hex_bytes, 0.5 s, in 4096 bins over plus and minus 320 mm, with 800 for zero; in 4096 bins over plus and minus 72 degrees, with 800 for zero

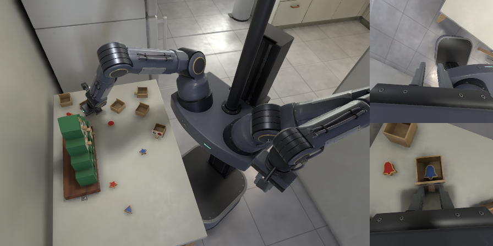R -399 996 804, -35 87 35, 70 0 71, 30. L 288 718 316, 0 100 0, -68 0 73, 25. Base. Camera 1012, 5 80 60, 100 -7 0

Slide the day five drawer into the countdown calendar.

80D8047F0800800800EF6800800800800800800C63800800800
